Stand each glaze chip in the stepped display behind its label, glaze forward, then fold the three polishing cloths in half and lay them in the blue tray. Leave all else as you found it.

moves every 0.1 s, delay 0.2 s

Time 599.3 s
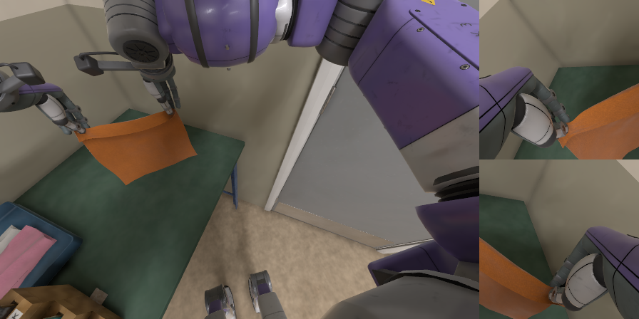C555 R452564339499600500459499591000t513536624i518549625m504547625r487547622e539513318 L408564319500600500541500409000t516456622i523444625m504447624r488450622e378517231 E485555

B501501506
B503503516
B504506528
B506508539
B508510549
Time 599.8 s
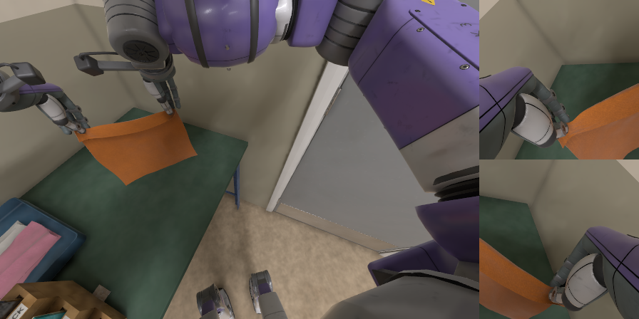C555 R452564339499600500459499591000t513536624i518549625m504547625r487547622e540513318 L407564319499600500541500409000t516456622i523444625m504447624r488450622e378517232 E485555

B509512556
B510514565
B510515571
B511516575
B511516575
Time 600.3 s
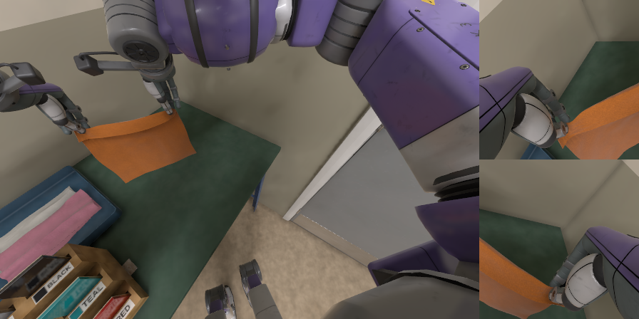C555 R452564339499600500459500591000t513536624i518549625m504547625r487547622e543513317 L407564319499600500541500409000t516456622i523444625m504447624r488450622e379517234 E485555

B512517578
B511517577
B511515572
B510514569
B509513562
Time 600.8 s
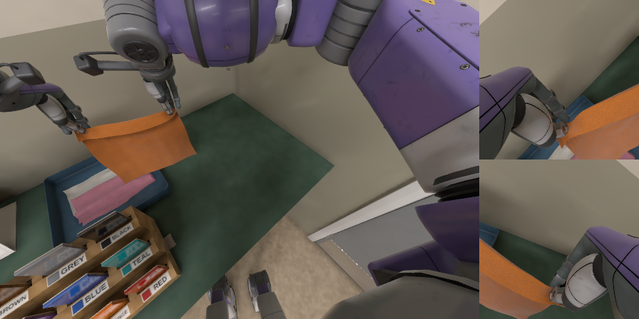C555 R452564339499600500459500591000t513536624i518548625m504547625r487547622e543513316 L408564319500600500541500409000t516456622i523444625m504447624r488450622e380517234 E485555

L501500500 B508512555
B507510546
B506507536
L501499500500500500500 B504505525
B502503513
